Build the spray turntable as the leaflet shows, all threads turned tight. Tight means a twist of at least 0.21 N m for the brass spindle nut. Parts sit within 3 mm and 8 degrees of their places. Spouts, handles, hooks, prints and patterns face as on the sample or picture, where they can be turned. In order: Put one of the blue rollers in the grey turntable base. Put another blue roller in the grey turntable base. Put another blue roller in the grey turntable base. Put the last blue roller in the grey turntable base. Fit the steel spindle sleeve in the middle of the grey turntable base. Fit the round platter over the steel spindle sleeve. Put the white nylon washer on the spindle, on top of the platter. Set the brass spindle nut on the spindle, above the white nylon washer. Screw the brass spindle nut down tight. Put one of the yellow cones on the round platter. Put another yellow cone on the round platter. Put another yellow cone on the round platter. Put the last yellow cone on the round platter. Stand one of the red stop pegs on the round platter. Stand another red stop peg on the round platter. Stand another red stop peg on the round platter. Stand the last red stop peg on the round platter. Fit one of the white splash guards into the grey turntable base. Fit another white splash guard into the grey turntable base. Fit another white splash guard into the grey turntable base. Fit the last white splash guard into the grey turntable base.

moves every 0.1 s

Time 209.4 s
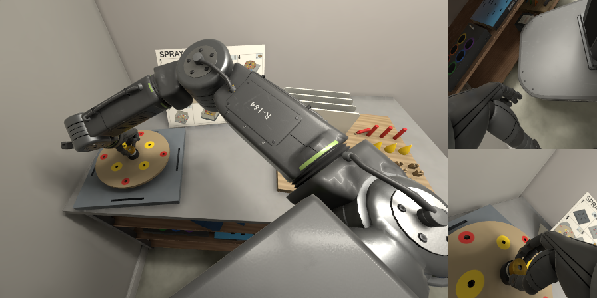C553 R423616337501600499503501600021t513520604i520554605m505555605r492535548l482535543e495544322 L440738207487589455475454415080t513510603i518411604m503410605r489410602l476412586e417618195 E468552

R503498498502555500500e450489446
R502496498502533501500
hold
hold
hold
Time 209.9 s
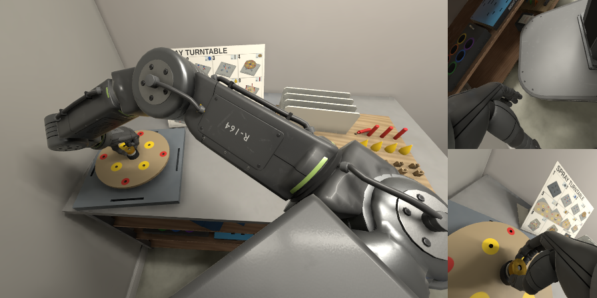C553 R423616337500600500541499591022t513520604i520555605m505555605r492535548l482535543e483541308 L440738207487589455475453415080t513510603i518411604m503410605r489410602l476412586e417618194 E468552

hold
R502498499500498500500t499510498i499495499m500496499r500501499
R502498498500494500500t500502500i500499500m500499500r500501500
R502498498499484500500t500499500i500501500m500501500r500499500e510496512
R502499499499473500500t500499500i500501500r500499500e520495522
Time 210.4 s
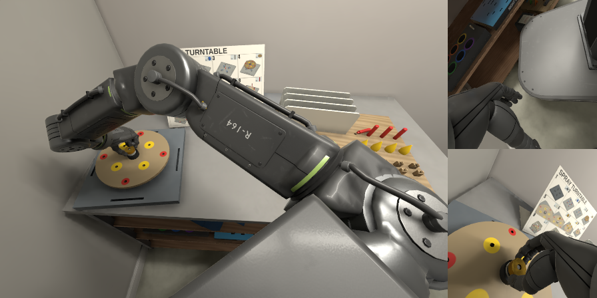C553 R423616337501600501532499595025t514519604i520557606m505557606r492535548l482535543e484540309 L440738207487589455475454415080t513510603i518411604m503410605r489410602l476412586e417618195 E468552

R502500499499458500500t499498499i500501499m500502499e535501537
R501500499499446500500t499498500i500502500m500502500e546506544
R500499499499438501500t499495500i500507500m500506500r500500502l500500501
R500498499500435501500t500497500i499507499r500499503l500499503e552511540
R501498499500433501500t500498500i499504500m500504500
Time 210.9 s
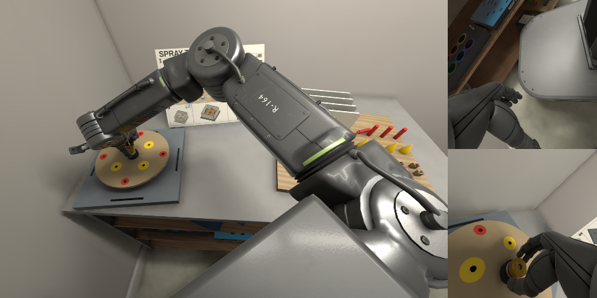C553 R422616337501600500457501590035t513515604i520564605m505562605r492534550l482534545e500541325 L440738207487589455475453415080t513510603i518411604m503410605r489410602l476412586e416618195 E468552

R502499499500433501500i500501500r500499505l501499505
R502499499499433501500
R502499499499434501500
R501499500500437502500r500500502
R500498501500440503500l500500501
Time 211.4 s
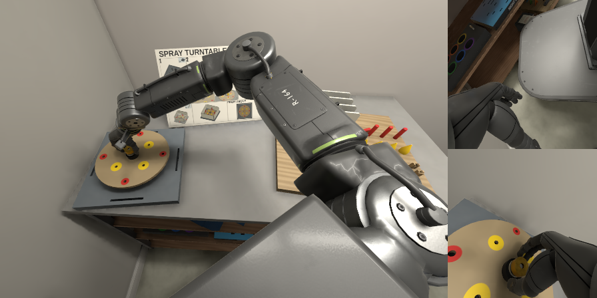C553 R423616336503600501402503521036t513514604i520564605m505563605r492533555l482533549e515545334 L440738207487589455475453415080t513510603i518411604m503410605r489410602l476412586e416618195 E468552

R500498502500441503500
R500499502499438502500
R501500500498435501500
R501500499498433501500e454528476
R501499497498445502500
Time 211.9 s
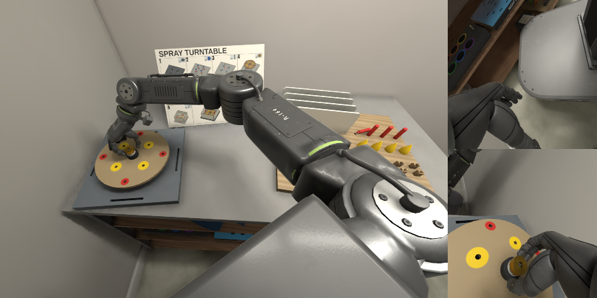C553 R423616338502600501421502439036t513514604i520564605m505563605r492533555l482533550e510561331 L440738207487588455475453415080t513510603i518411604m503410605r489410602l476412586e416618194 E468552

R500498496498465503500
hold
hold
hold
hold
hold
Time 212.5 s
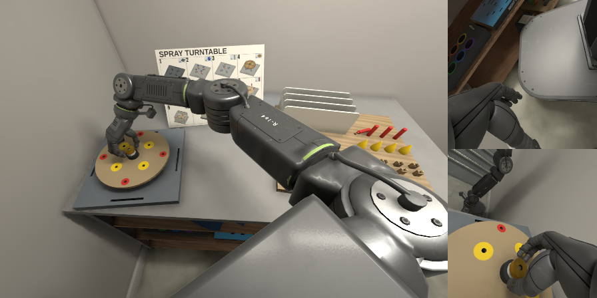C553 R422616337500600500436500423036t513514604i520564605m505563605r492533555l482533550e502563326 L440738207487589455475453415080t513510603i518411604m503410605r489410602l476412586e416619195 E468552

Rt500503500i500496500m500497500
Rt500505500i500495500m500495500
Ri500495500m500495500
Rt499504500i500495500m500495500
Rt499504500i500495500m500495500
Ri500494500m500499500
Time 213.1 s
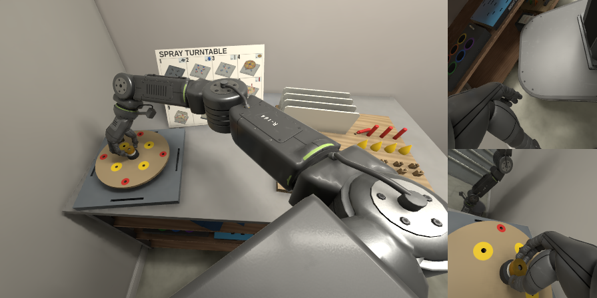C553 R422616337500600500436500423025t513520604i520557606m505557606r492533555l482533550e502563327 L440738207487589455475454415080t513510603i518411604m503410605r489410602l476412586e417619195 E468552

Ri499498499m500498499
R502500500t501508498i499496499m500495498r500501499l500500499
Rt501513497i499494498m500493497r500500497l500500498
Rt501510498i499495499m500495498l501500498
R502499500500501500500t501509498r500500498l501500498
R502499500501504500500r500500498l501500498
R502499500501512500500r500500498l500500498
R503499500501531500500i499494498m500494498r500500498l500500498e533491519
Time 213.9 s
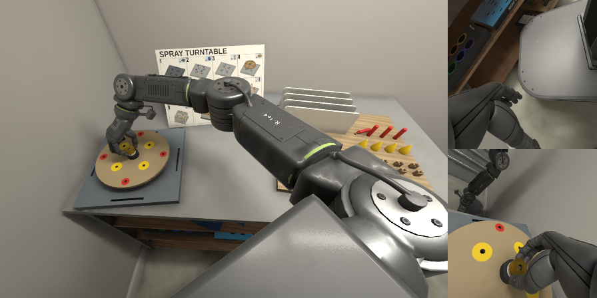C553 R423616337500600501430501428023t513521604i520557606m505557605r492533551l482533546e504563328 L440738207487589455475454415080t513510603i518411604m503410605r489410602l476412586e417619195 E468552

R503499500501549500500
R503499499500561501500t501511497i499493498r500500498l500500498e539466520 Le500501501
R503499498499564502500t502512497i499491498m500493498e521447510
R503499498499560503500r500501498l500501498
R503499498499556503500e492447492
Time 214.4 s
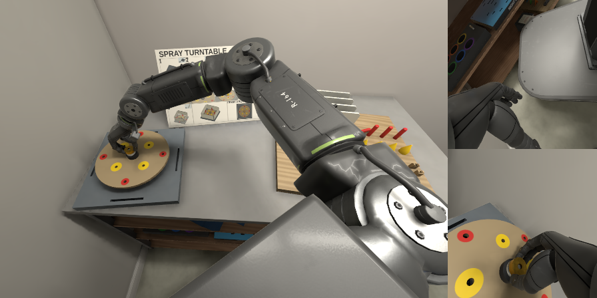C553 R422616337502600502400502502022t512522604i520557605m505556605r492534548l482534544e515548334 L440738207487588455475453415080t513510603i518411604m503410605r489410602l476412586e416618194 E468552

R503499498499553502500e491472493
R503499498500558501500r499501499l500501499e487495494
R502498499501564502500e481509493
R501498499502569502500
R501498499502571502500e459511480
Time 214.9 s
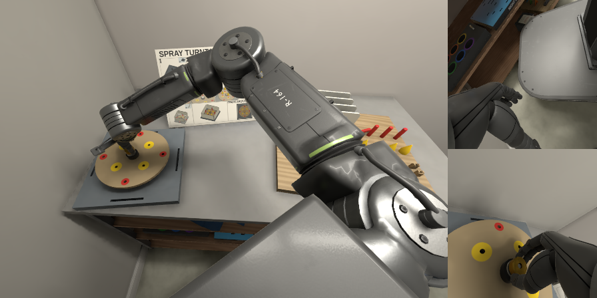C553 R423616337501600499435502576021t512523604i521557606m505557605r491535547l482535543e509543330 L440738207487589455475453415080t513510603i518411604m503410605r489410602l476412586e416618194 E468552

R501498499502572501500e452507472
R501499499502572500500e449506465
R502500499502572499500e442496451
R503499499502567499500e440490441
R501497498502547500500t503513497m499496499r500501500e455490451
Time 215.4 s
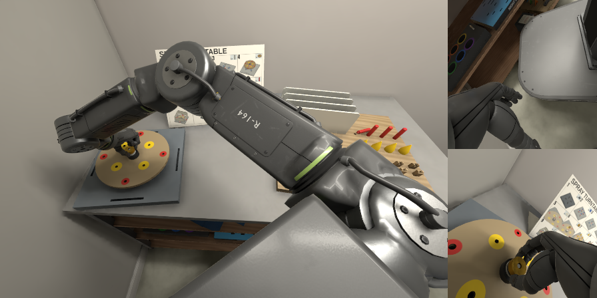C553 R423617337501600499519501598021t513521604i520556605m505554605r491535547l482535543e489543316 L440738207487589455475454415080t513510603i518411604m503410605r489410602l476412586e416618195 E468552

R500496499502526501500
hold
R501497500
hold
hold
R501497500500499500500t502506499i499496499m500498499
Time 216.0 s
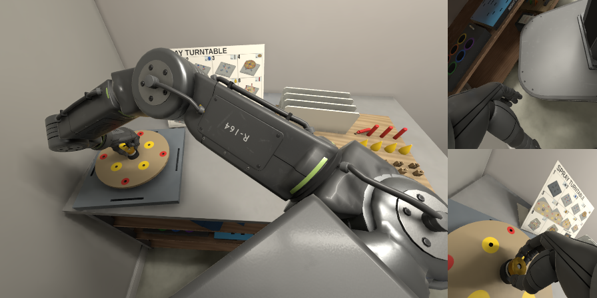C553 R423616337500600500540500591021t512522604i520556606m504555605r491536547l482535542e483541308 L440738207487589455475453415080t513510603i518411604m503410605r489410602l476412586e416618195 E468552

R501497500500497500500t500499500i500501500m500500499
R501498500500489500500t500499500m500501500e507498509
R501499500500479500500t500499500i500502500m500502500e516497518
R501500500499465500500t500498500i500502500m500502500e528500531
R501500500499451500500t500497500i500503500m500504500e541504541
